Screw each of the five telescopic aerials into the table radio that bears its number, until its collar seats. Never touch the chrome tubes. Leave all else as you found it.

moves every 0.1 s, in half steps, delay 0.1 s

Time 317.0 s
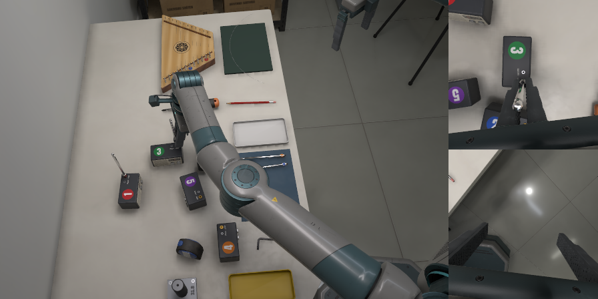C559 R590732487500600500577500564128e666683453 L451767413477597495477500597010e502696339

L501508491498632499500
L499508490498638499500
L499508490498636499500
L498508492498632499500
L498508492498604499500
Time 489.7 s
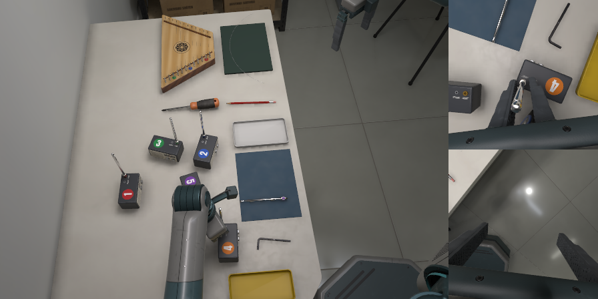C559 R589732486500600500577500564128e665684453 L486767344517597515567500426023e479703247

L504496498501420498500
L504498498
hold
L503500499500496500477
hold
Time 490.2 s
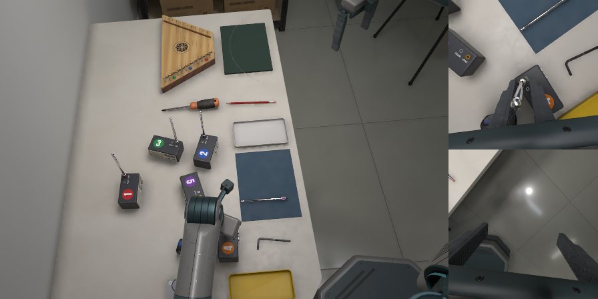C559 R589732486500600500577500564128e665684453 L486767343509597521592500461023e480703243

L503498499
hold
L503500499500512500500
L500502500500548500500
L500506500500584500500
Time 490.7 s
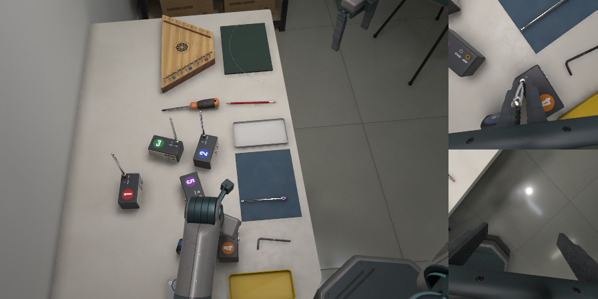C559 R589732486500600500577500564128e665684453 L486767343511597521589500454009e480703244

L499508502500612500500e489504548
L501508503500628500500e488502562
L499508504500636500500
L501508506502642501500
L502508504502648501500
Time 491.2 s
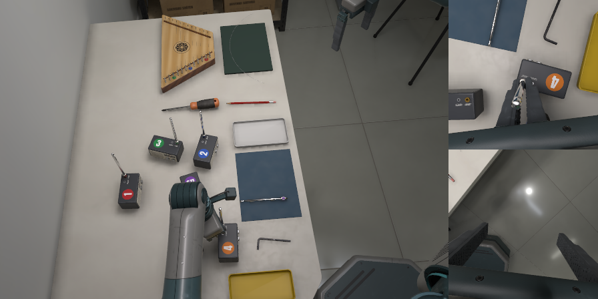C559 R590732486500600500577500564128e665684453 L485767344523597505523499403009e477704256

L504508505502652501500
L505508503500656500500e496502589
L507508504500658500500e498496578
L508508503500658500500
L509508501500658500500
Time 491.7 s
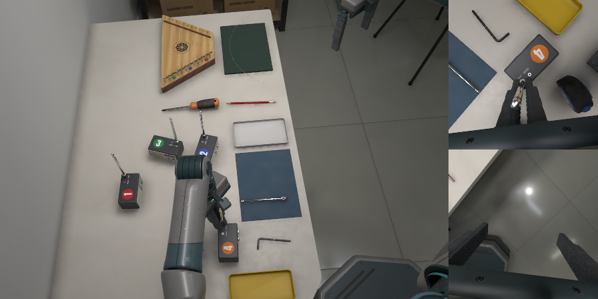C559 R590732487500600500577500564128e665684453 L486767345517597484432500427009e477704269

L507508500500658500500
L508508498501660498500e501498520
L508508498501658498500e500492507
L508508496501658498500
L508508496499658497500
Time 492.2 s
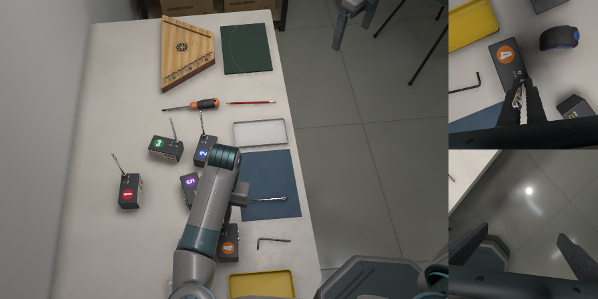C559 R590732487500600500577500564128e665684453 L487767345490597479408499539009e477702276

L506508494499660497500
L506508492499658497500
L504508493500656500500e501496431
L503508492500652500500e503488420
Re496498499 L503508492498648499500e505482417
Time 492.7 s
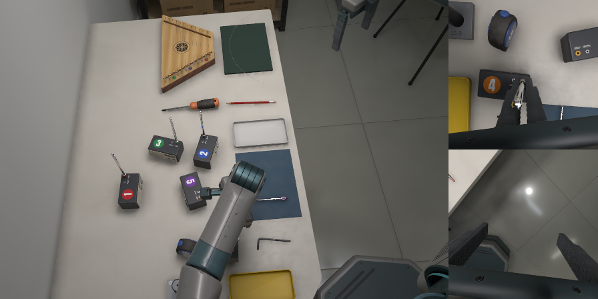C559 R590732486500600500577500564128e665684453 L488767345477597497483499599009e476701268

L500508493498642499500e508490416
L500508493498636499500e509492422
L499508494498630499500
L499508494500624500500
L498508496500622500500
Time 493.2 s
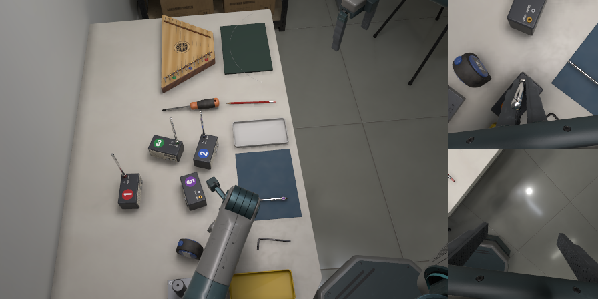C559 R590732486500600500577500564128e665684453 L487767344485597518578500563009e478698248

L498508496500620500500
L499508497500596500500
L499508497500558500500
hold
hold
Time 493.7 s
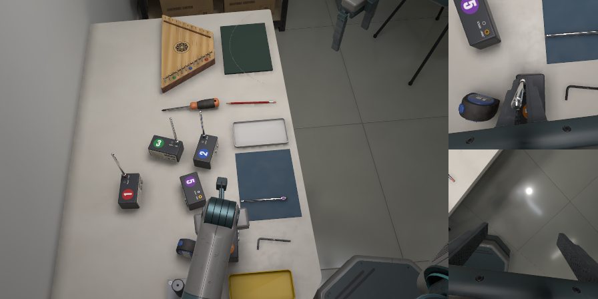C559 R590732486500600500577500564128e665684453 L487767343498597524599500511009e480698243

hold
hold
L501508498498502499513
hold
hold
hold
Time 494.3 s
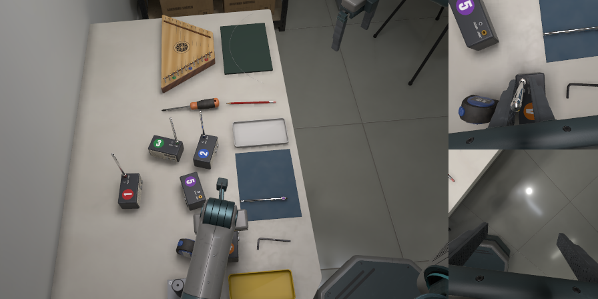C559 R589732487500600500577500564128e665684453 L487769343499597523600499508022e480699243

L504494498501490503500
L506492499499458502500
L507490500500422500500
L508490503500396500500e491494539
L505494503500382500500e489496553
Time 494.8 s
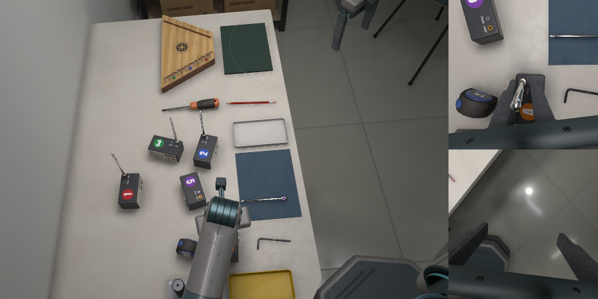C559 R589732486500600500577500564128e665684453 L487768343494597522596500527022e480699244

L505496503501376503500
L505498503501372503500
L505496503499368502500
L504498505500362500500
L501498506500356500500
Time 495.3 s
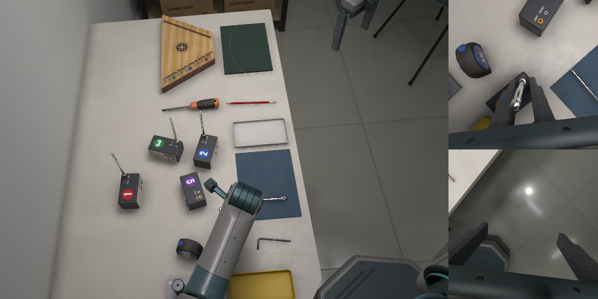C559 R589732486500600500577500564128e665684453 L488767344479597508533500594022e477699259

L501498506499352502500
L499498504499348502500
L501498503499346502500
L498498503499344502500e502510554
L497498501499344502500
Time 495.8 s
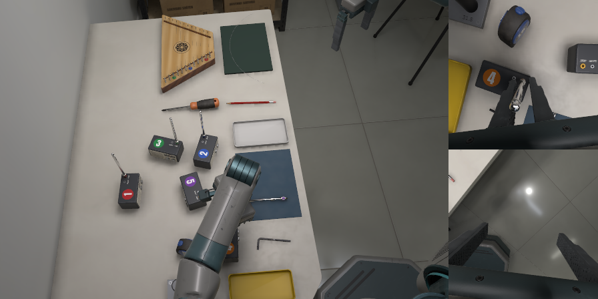C559 R590732487500600500577500564128e665684453 L488767345483597485434500575022e476701274

L496498502499344502500
L496498499499344502500e501508510
L496498499500344500500
L495498497500342500500
L496496495500342500500
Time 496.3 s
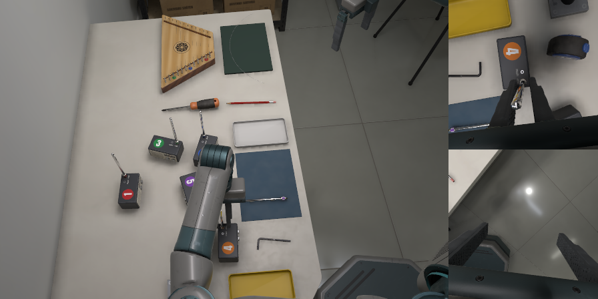C559 R590732487500600500577500564128e665684453 L487767346504597477401500485022e477703276

L497498493500344500500e499504447
L497498493500344500500
L499498494500346500500
L500498493500346500500
L503498492500352500500
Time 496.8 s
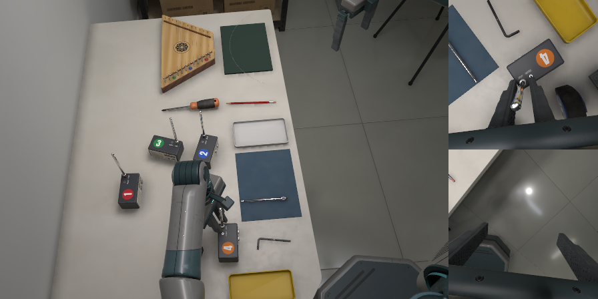C559 R589732486500600500577500564128e665684453 L486767345522597493469500405022e477704264

L503498492500356500500
L504498493501362498500
L505498496501366498500
L505498496501372498500
L505496496501402498500
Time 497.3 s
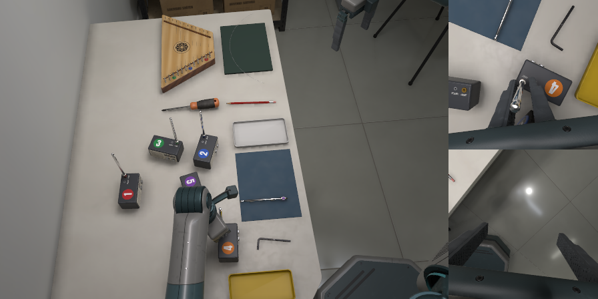C559 R589732486500600500577500564128e665684453 L486767344517597514564500424022e479704249

L504496498501440498500
hold
L503498499500492500478
hold
hold
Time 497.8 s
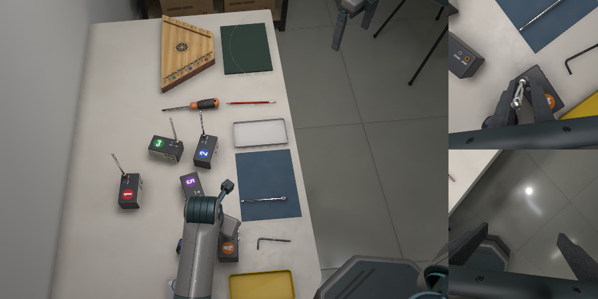C559 R589732486500600500577500564128e665684453 L486767343510597521591500458020e480704244

hold
hold
L501502498500528500500
L500506500500566500500
L499508502500602500500e491506542
L499508502500622500500e489506560
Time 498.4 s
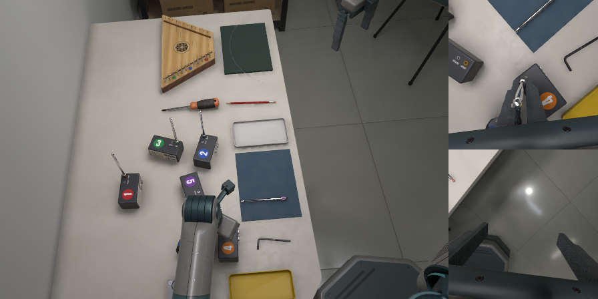C559 R590732486500600500577500564128e665684453 L486767343514597519580500441010e479705247

L499508504500632500500e487504573
L499508504502638501500e488504579
L501508506502642501500
L502508504502644501500
L504508505502644501500
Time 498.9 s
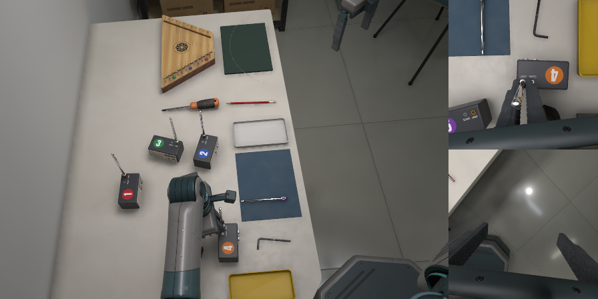C559 R590732486500600500577500564128e665684453 L486767344524597502509500400010e477705258

L505508503500644500500
L505508503500644500500e499500569
L506508502500646500500e501494560
L506508502502646501500
L507508500502644501500e501486534
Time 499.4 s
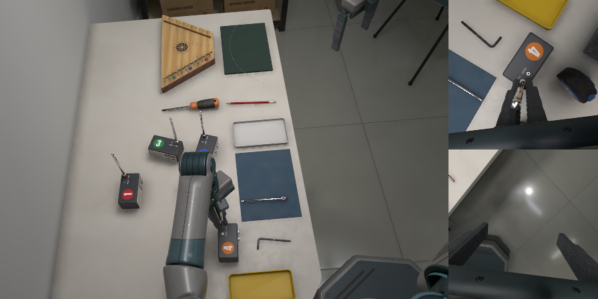C559 R590732487500600500577500564128e665684453 L486767345514597481420500440010e477704273

L507508500501644498500e500476522
L508508498501644498500e500478507
L508508498501644498500e499484494
L508508496501646498500e499490480
L508508496499646497500
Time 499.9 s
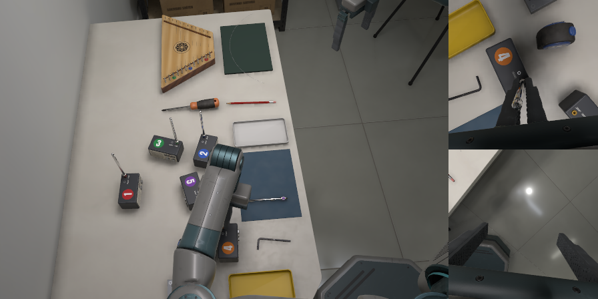C559 R590732486500600500577500564128e665684453 L487767345489597479411499545010e477699276

L506508494498646499500
L506508494498636499500
L504508493498616499500
L503508495499594497500
L503508495499574497500
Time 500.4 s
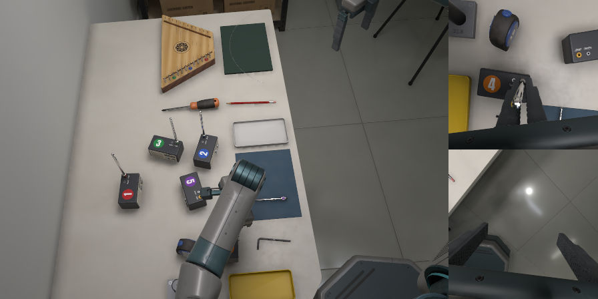C559 R590732486500600500577500564128e665684453 L488767345476597496483500599010e476699266

L502508497501554498500
L502506497501534498500
hold
L503506499
hold
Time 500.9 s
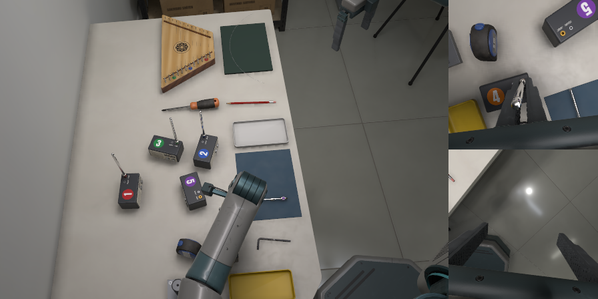C559 R590732486500600500577500564128e665684453 L488767344477597504513499599010e477699261

hold
L501502498
L502496497498504499500
L502496497498508499500
L501496496500514500500
L502496497500518500500
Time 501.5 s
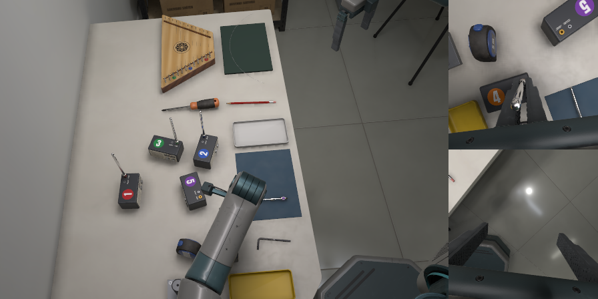C559 R589732487500600500577500564128e665684453 L488767344477597504516500599010e477699261

L502496497500518500500e500492493
L501498498
hold
L501500498
hold
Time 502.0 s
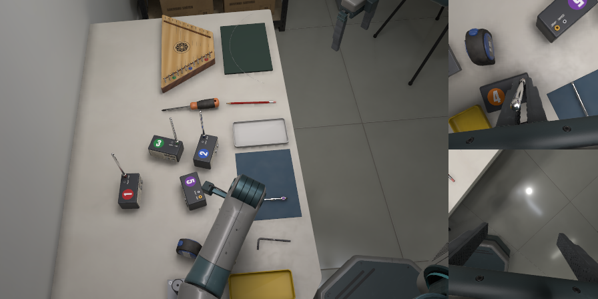C559 R590732486500600500577500564128e665684453 L488767344478597506525500597010e477698259

hold
hold
L501500498500502500514
hold
hold
hold
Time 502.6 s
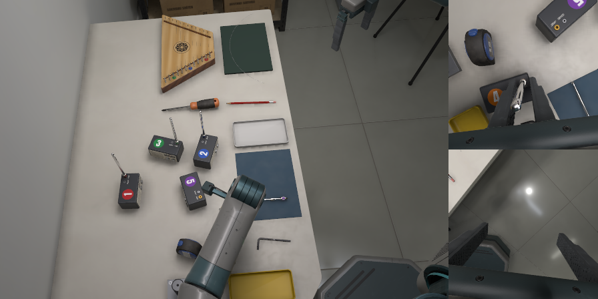C559 R589732487500600500577500564128e665684453 L488768344478597506526500597024e477698259

hold
hold
hold
hold
L503496502
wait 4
L526474493500498500500
